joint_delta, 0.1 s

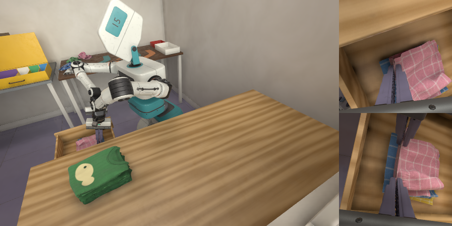R joints 99 36 -110 128 -116 57 22, 406 -37 739, 32 31 -89, 94 -23 26, 3. L joints 119 19 -128 116 -92 50 159, 437 66 735, 26 -7 -96, 88 -41 26, 4. Torso joints 193. Base. Camera 535 916 1450, -49 -64 -59, -76 64 -6

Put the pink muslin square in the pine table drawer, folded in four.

R503498504516498510516526 L504508507521492511515526 B500500500
